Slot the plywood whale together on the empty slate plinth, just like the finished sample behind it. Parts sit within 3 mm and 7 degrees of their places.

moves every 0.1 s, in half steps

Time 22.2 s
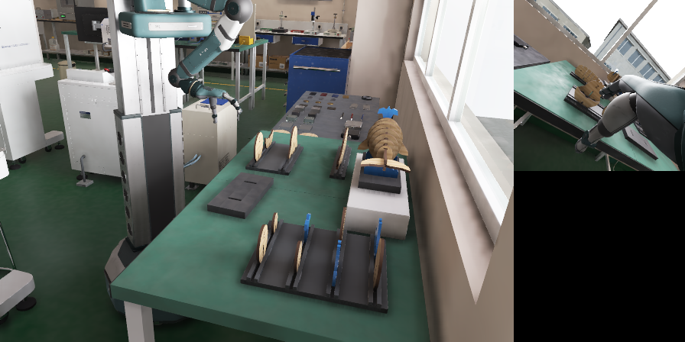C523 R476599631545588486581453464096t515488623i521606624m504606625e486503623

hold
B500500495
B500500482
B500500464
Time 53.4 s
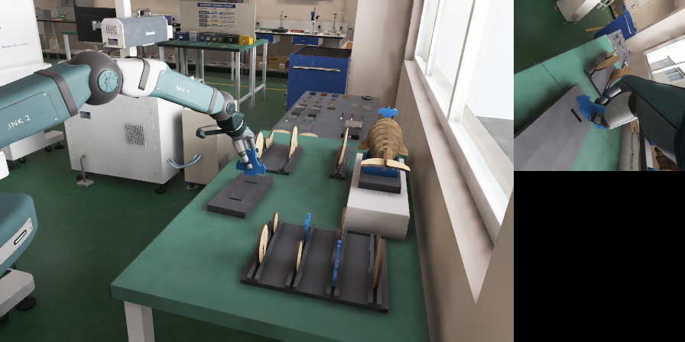C523 R499610532530595492529499596003t515537624i521554625m504554625e425530442

R500536500
hold
R498502500
hold
hold
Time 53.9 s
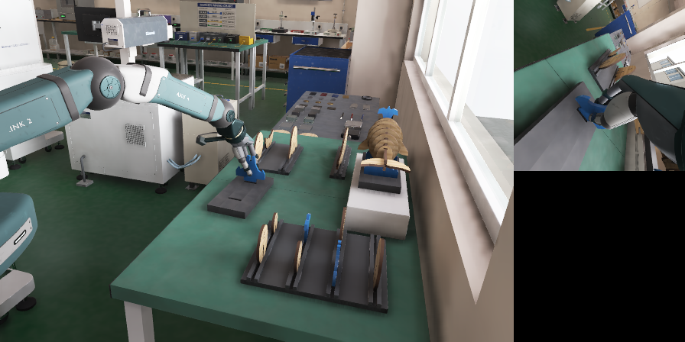C523 R499614532531595492529499596003t515537624i521554625m504554625e426533443

hold
hold
R502500500
R504504500500502502500
R502508498
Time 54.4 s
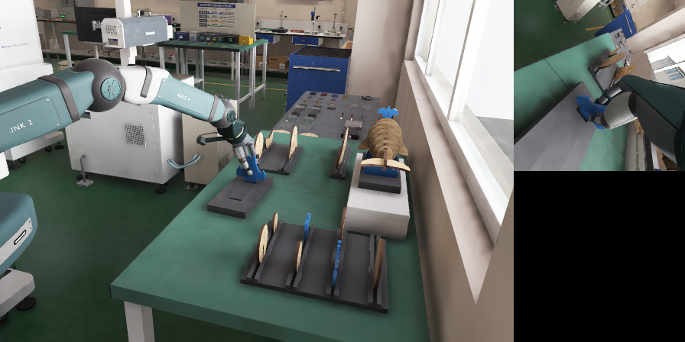C523 R500614532530595492530499595003t515537624i521554625m504554625e426534443

R500512498
R500510500
hold
hold
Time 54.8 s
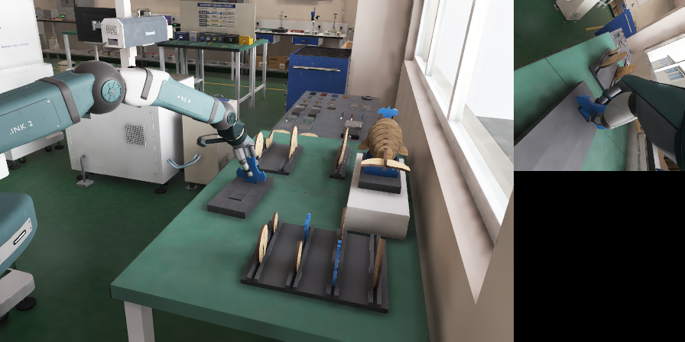C523 R500615532530595492530499595002t515537624i521554625m504554625e426535443

hold
hold
R500500500
R500496500
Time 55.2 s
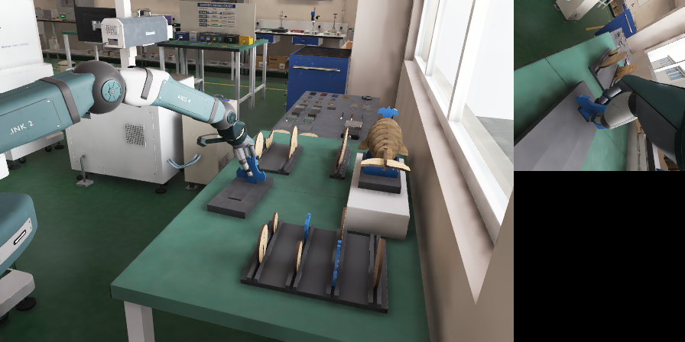C523 R500615532530595492530499595003t515537624i521554625m504554625e426535443

R500494500
hold
R500496500
hold
hold
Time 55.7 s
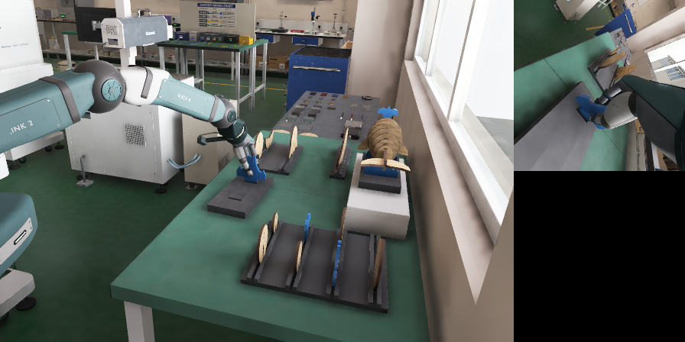C523 R500614532530595492530499595003t515537624i521554625m504554625e426535443

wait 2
R500500498
R500500496500502502500
R500504498
R500510500
R498510500
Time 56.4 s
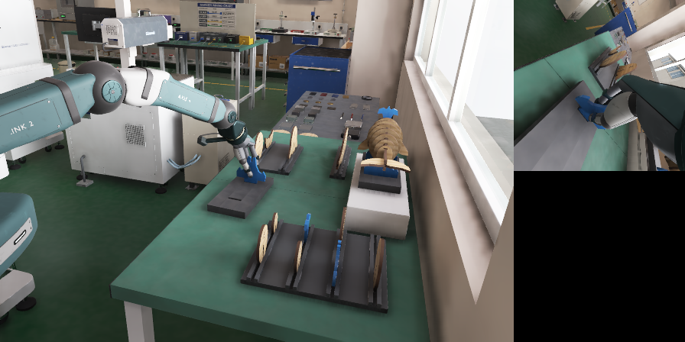C523 R500615532529595491531499595003t515537624i521554625m504554625e426535443

hold
R500504498
hold
hold
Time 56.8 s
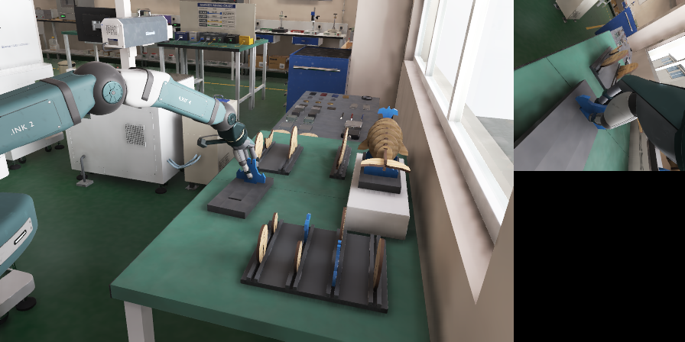C523 R500616532529595491531499595003t515537624i521554625m504554625e426535443

hold
R500498500
hold
R500498500
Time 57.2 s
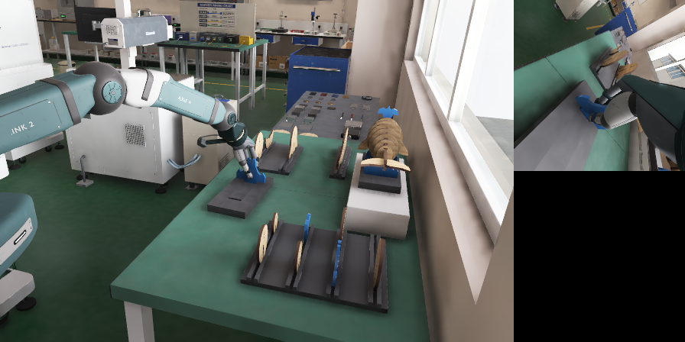C523 R500616532529595491531499595003t515537624i521554625m504554625e426535443

R500498500
hold
hold
R500500500500498498500
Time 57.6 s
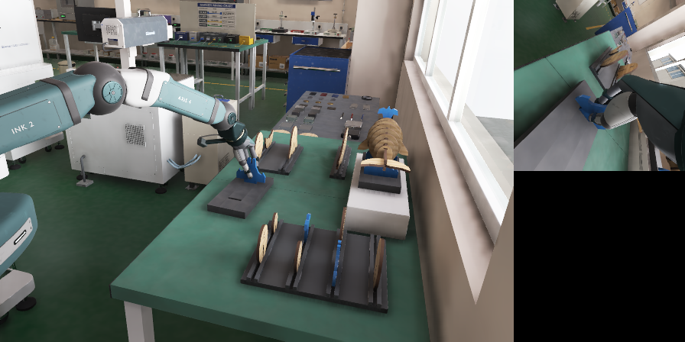C523 R500616532529595491530499595003t515537624i521554625m504554625e426535443

R500502500
R498508500
R498512500
R500510500
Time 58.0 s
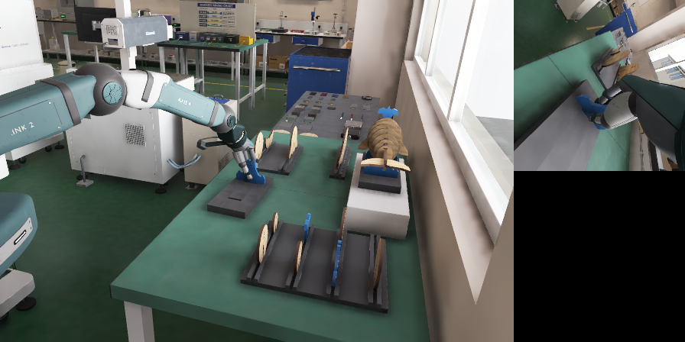C523 R499617532530595492530499595003t515537624i521554625m504554625e426536443

hold
hold
R500500500
hold
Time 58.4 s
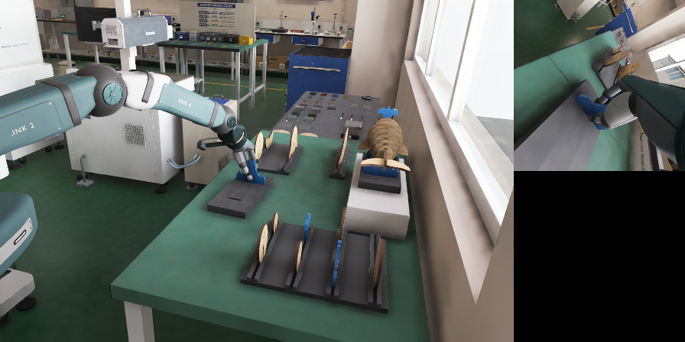C523 R500618532530595492530499595003t515537624i521554625m504554625e426536443

hold
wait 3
R500502498
hold
hold
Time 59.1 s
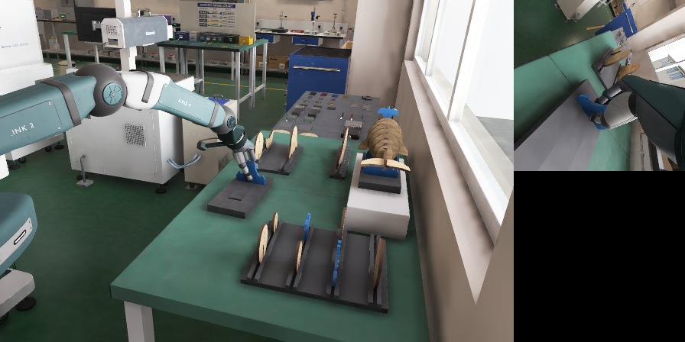C523 R500618532530595492530499595003t515537624i521554625m504554625e426536443

hold
Rt500503500i500499500m500499500
Rt500499500i500500501m500499500
Rt500498500i500502500m500502500
Rt500496500i500504500m500504500
R500500500t500494500i500508499m500509500
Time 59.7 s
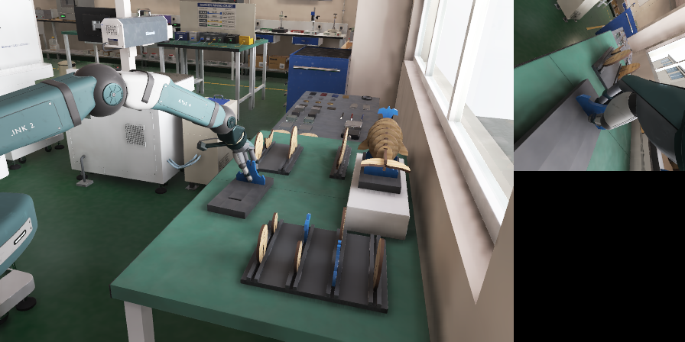C523 R500618532530595492530499595006t515534625i521556625m504555625e426536443

Rt500496500
Ri500504500
hold
R500490500
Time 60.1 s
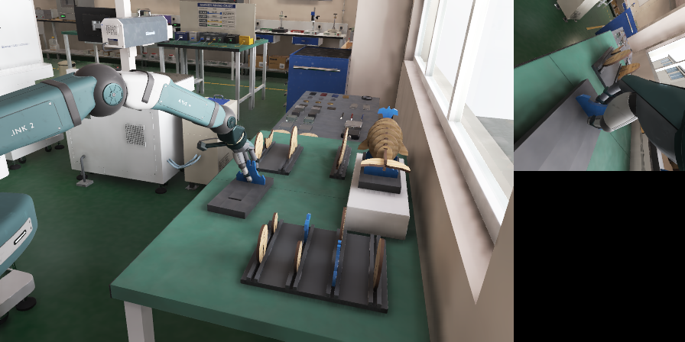C523 R500618532530595492530499595017t515531625i521563625m504563625e426536443

R500474500
R500450500
R498430498
R498414498
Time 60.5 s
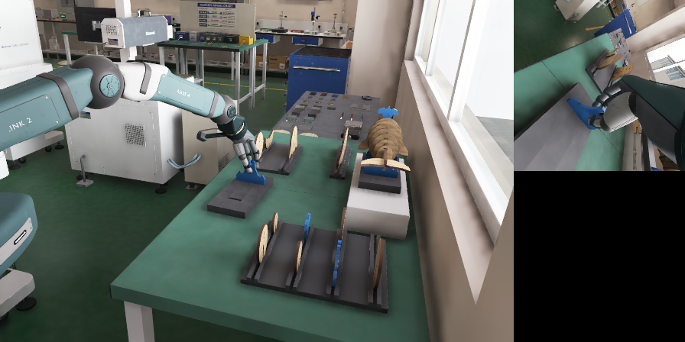C523 R500609532530595492530499595017t515531625i521562625m504563625e425531442

R498404500
R479412506506504505500
R446440517515512512500
R419468524520520516500
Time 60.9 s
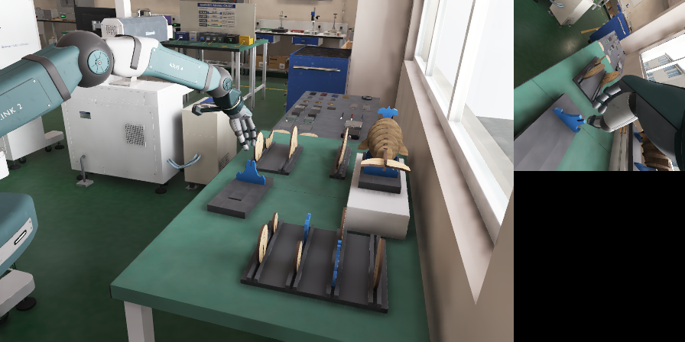C523 R494592533526596495534495594017t515531625i521562625m504563625e421520440

R409486525524522521500
R407496521524522523500
R408500519524520523500
R408500517524520523500
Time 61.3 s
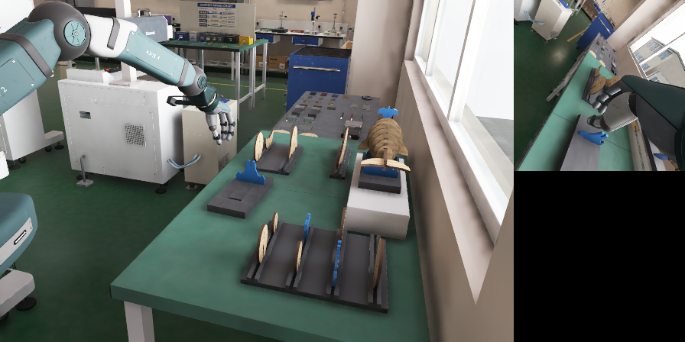C523 R475591538512599509549486586017t515531625i521562625m504563625e413509439

R408500515524520525500
R408502511522520524500
R409502509522518524500
R409502505521518526500
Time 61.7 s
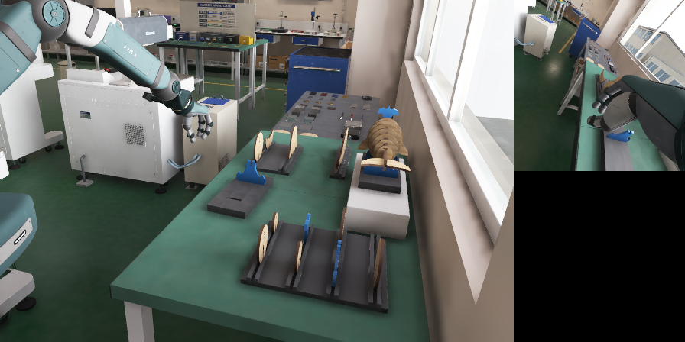C523 R456591541498597525563482576017t515531625i521562625m504563625e406502437

R411500503521518526500
R411502501521516528500
R412502499521516528500
R412502495521516528500
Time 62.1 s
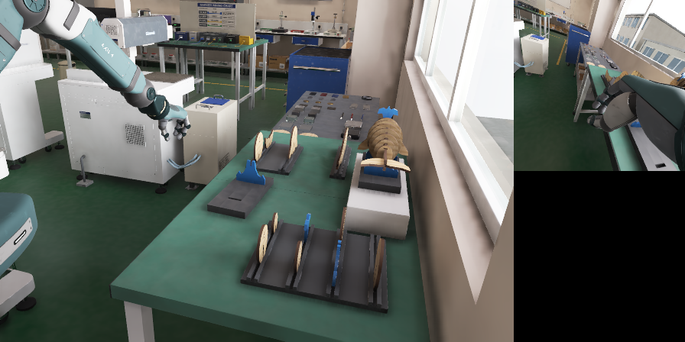C523 R440591542485591539574484566017t515531625i521562625m504563625e399497435

R412502493519514530500
R416504491519514530500
R419502490517512530500
R431504491515510526500
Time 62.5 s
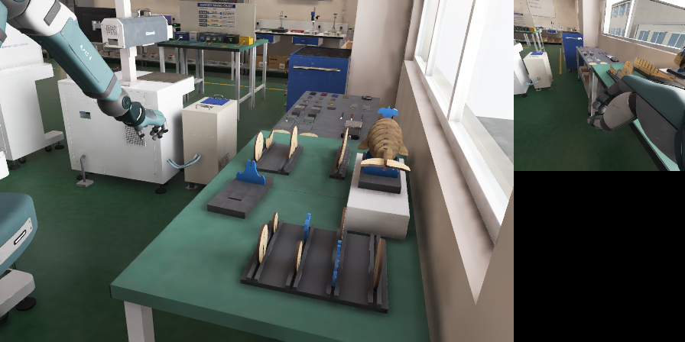C523 R421591540471578555583493555017t515531625i521562625m504563625e393493433

R446502492512508519500
R468502495507504513500
R484500498
hold
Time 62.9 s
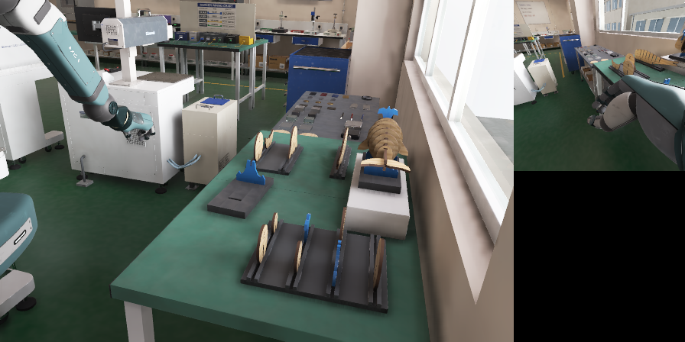C523 R413591539465572560586498551017t515531625i521562625m504563625e390492433

hold
hold
B500500498
B500500490
B500500478
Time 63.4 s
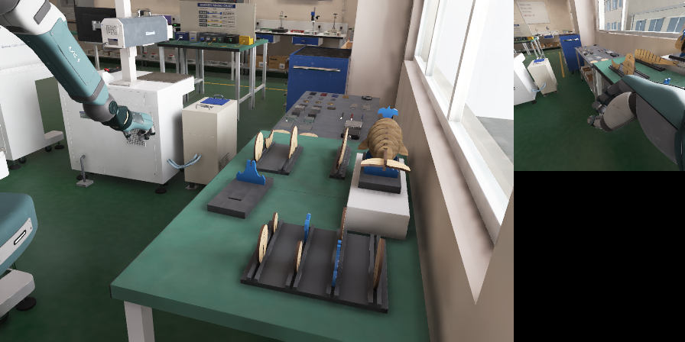C523 R414591539466572560586498551017t515531625i521562625m504563625e391492433

R502500498 B500500466
B500500456
R502500498 B500500446
B500500438
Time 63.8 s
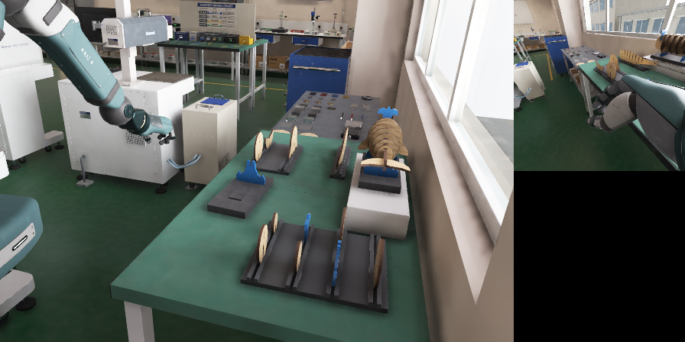C523 R433591531473572564592498540017t515531625i521562625m504563625e397492429

B500500430
B500500424
R502498498 B500500420
B500500417
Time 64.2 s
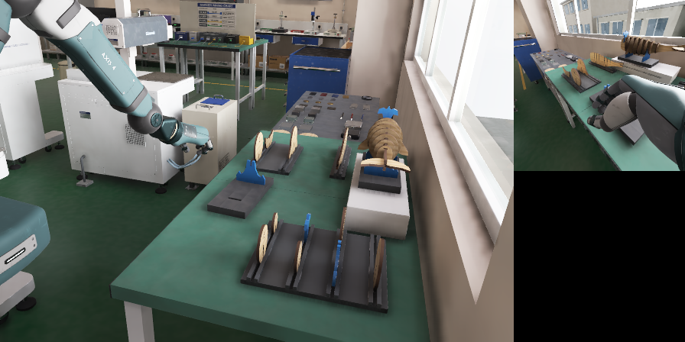C523 R463591512487572568598498520017t515531625i521562625m504563625e406492419

B500500416
B500500417
B500500420
B500500424
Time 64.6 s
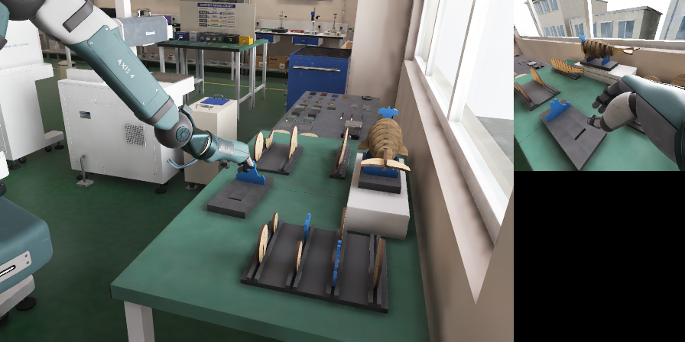C523 R491591484504572569600498496017t515531625i521562625m504563625e414492407

B500500429
R500500500 B500500436
B500500445
R498500500 B500500455
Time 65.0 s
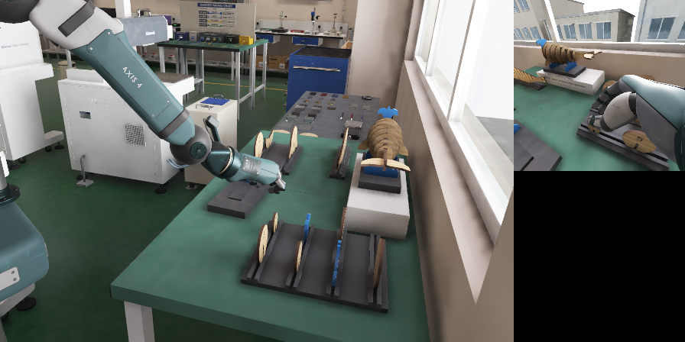C523 R508591457517572567597498477017t515531625i521562625m504563625e418492397

R498500500 B500500466
B500500477
R500500502 B501500488
B506500497
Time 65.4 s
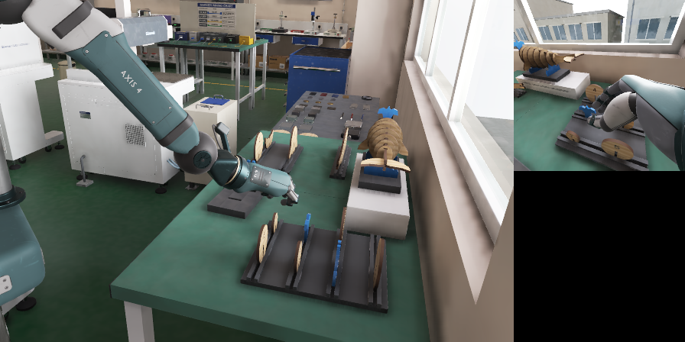C523 R514591446522572566595498470017t515531625i521562625m504563625e419492392

B517500501
R500500498 B532500501
B546500500
B556500500
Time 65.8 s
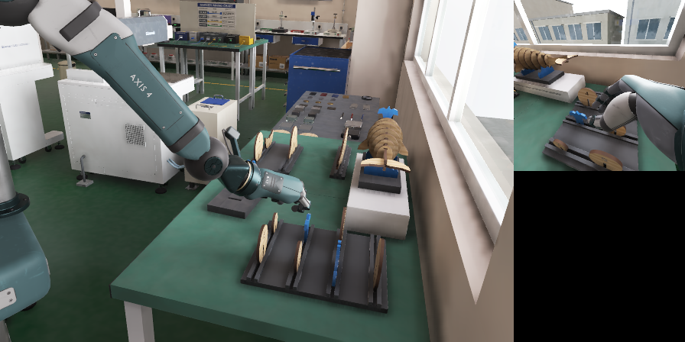C523 R519591440522572566596498471017t515531625i521562625m504563625e426492383

B561500500
B561500500
B556500500
B546500500
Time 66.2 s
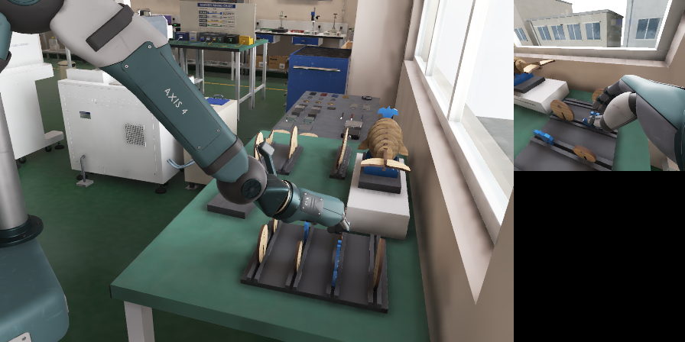C523 R534591420521572566596499471017t515531625i521562625m504563625e441492364

B533500500
B517500500
hold
hold
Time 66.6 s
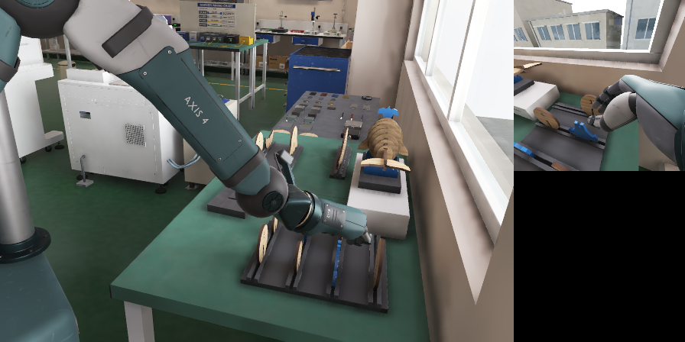C523 R541591411521572566596499471017t515531625i521562625m504563625e446492357

hold
hold
hold
hold
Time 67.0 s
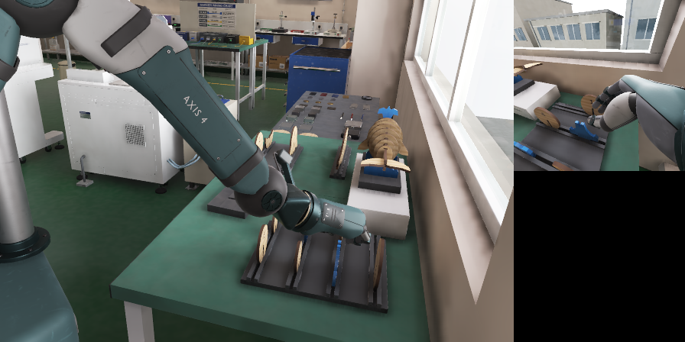C523 R541591411521572566596499471017t515531625i521562625m504563625e446492357

R500514500
R500532500
R500550502
R500558504
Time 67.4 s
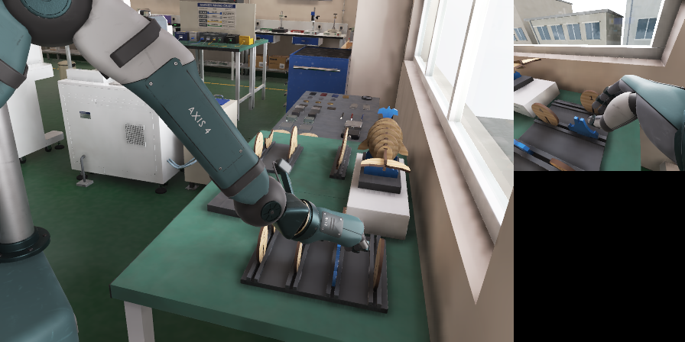C523 R541597411521572566596499471017t515531625i521562625m504563625e449495358

R498554502
R498542500
R500524500
hold
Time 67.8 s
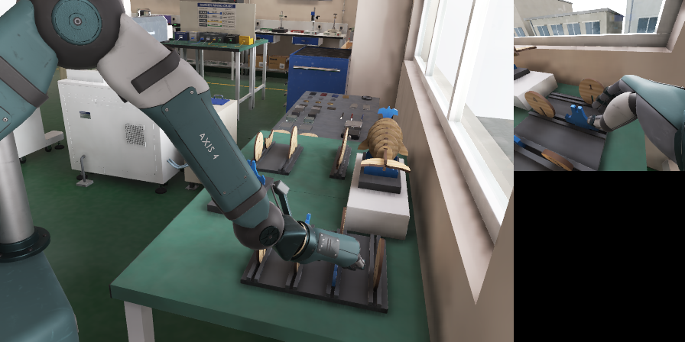C523 R540606412521572566596499471017t515531625i521562625m504563625e453500360

hold
hold
hold
R503512510504500500500
R506524523506500501500
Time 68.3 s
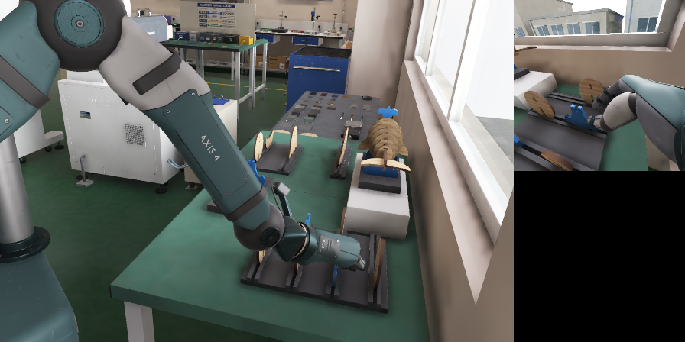C523 R541606412521572566596499471017t515531625i521562625m504563625e454501361

R509534531
R511536533504498500500
R509534531
R507528529502498500500
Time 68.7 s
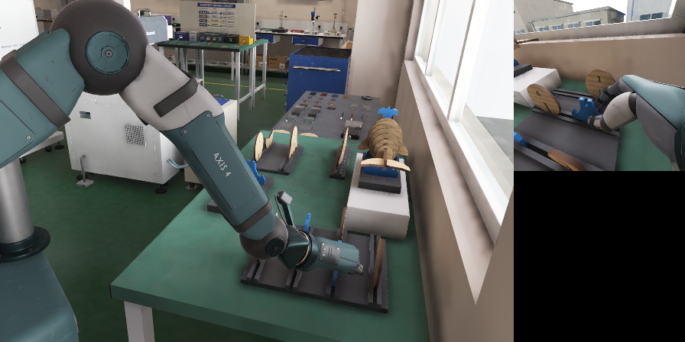C523 R543614419520570569596500472017t515531625i521562625m504563625e458508365

R504518519
hold
R500502500
R500500500500500500500
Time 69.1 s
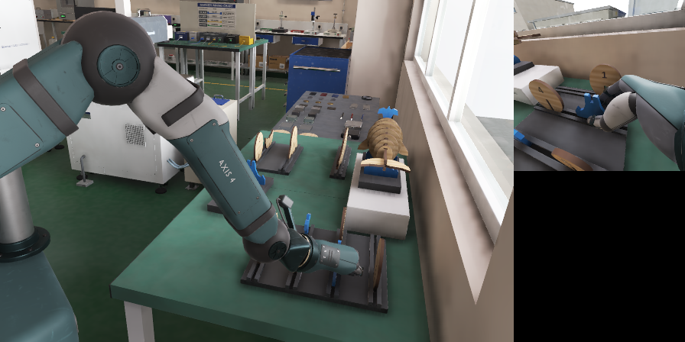C523 R543616422519569570596501472017t515531625i521562625m504563625e459511367

Rt500507500i500495500m500494500
hold
Rt500507500i500495500m500494500
Rt500506500i500495500m500494500
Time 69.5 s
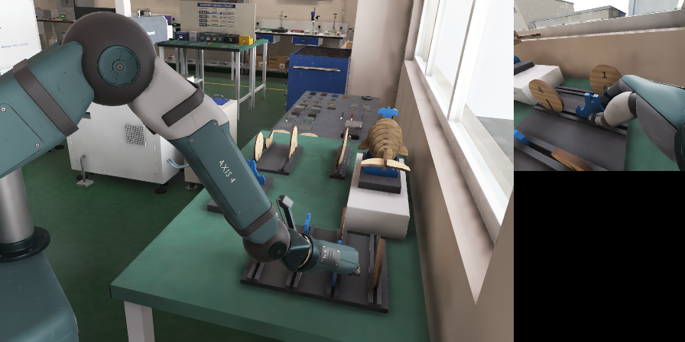C523 R543616422519569569596501473005t515537625i521557625m504557626e459511367

Rt500506500i500495500m500494500
Rt500501500i500494500m500499500
Rt500506498i499498499m501498499
R500500500t500509497i499497498m501498498
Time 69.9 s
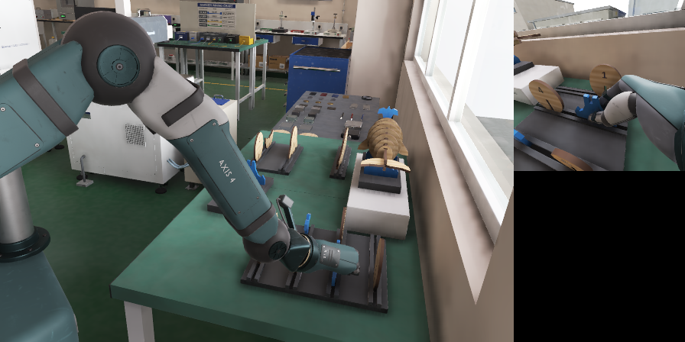C523 R543616422519569569596501472003t515538625i521555626m504556626e459511367

Ri499498498
Rt501508497
R500492500
R500480500
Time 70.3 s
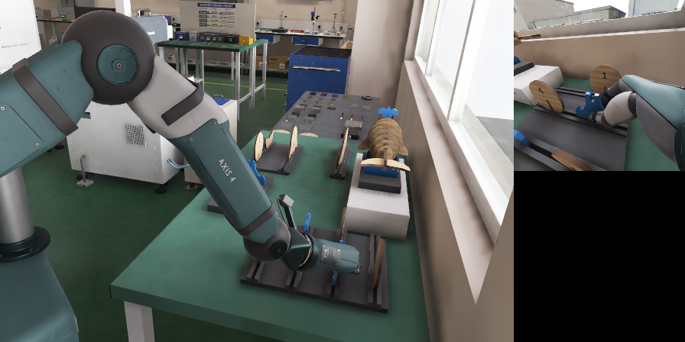C523 R543615422519569569596501472002t515539625i521556626m504556626e459510367

R498460500
R498436498
R498416498
R500400500t500506498i500495498m500497498
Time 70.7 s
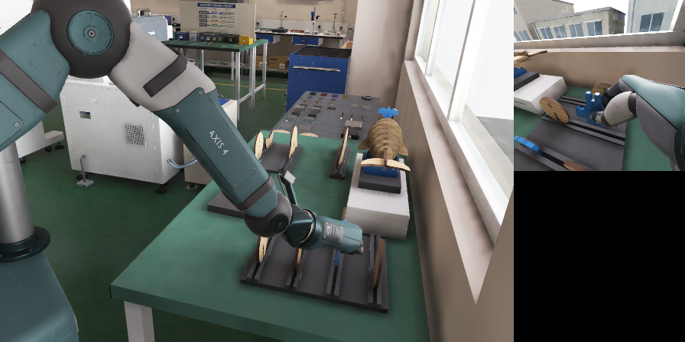C523 R543601422520569569596501472002t515539624i521557626m504556626e454503364

R495398489
R485404470500504500500
R474424445500506500500
R464452424500508500500
